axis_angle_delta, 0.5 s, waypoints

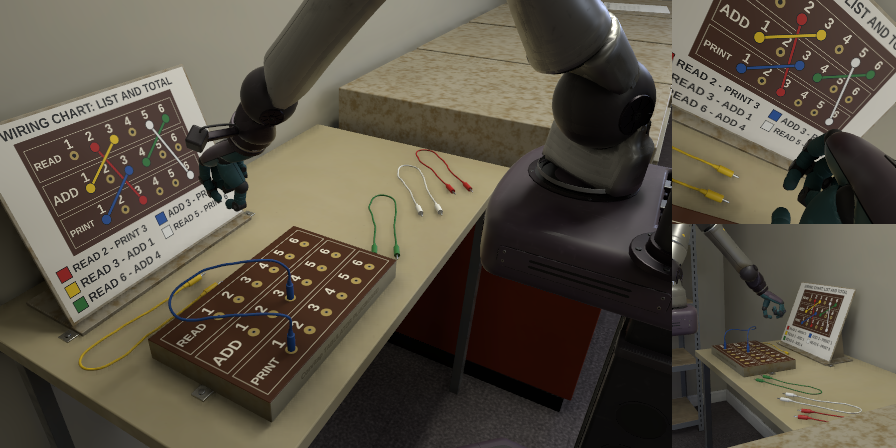R 555 172 174, 0 -1 -100, 98 -22 0, 8, tips 17 31 106, 18 63 108, 7 43 74, -10 40 66, -21 39 59. Base. Camera 4 734 612, 44 -73 -52, -85 -52 0

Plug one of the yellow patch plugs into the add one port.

position: 7.5 1.7 -12.0; rotation: -0.98 0.18 0.08 35.0; gripper: 0.9; thumb: 0.0 0.0 0.0; index: 0.0 0.0 0.0; middle: 0.0 0.0 0.0; ring: 0.0 0.0 0.0; little: 0.0 0.0 0.0
base: 0.0 0.0 0.0
